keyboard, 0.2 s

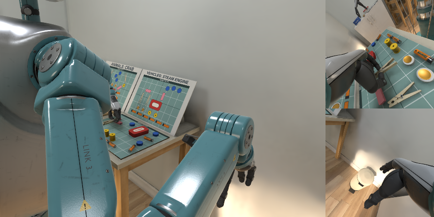R 188 357 423, 0 100 0, 71 0 70, 96, tips 15 -12 123, 21 106 124, 4 106 125. L -234 464 1035, 0 100 0, -71 0 70, 2, tips 18 -34 106, 18 -58 108, 6 -44 63. Base. Camera 1242, 2 34 94, 100 -4 0

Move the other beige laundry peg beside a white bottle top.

L> f3 x2
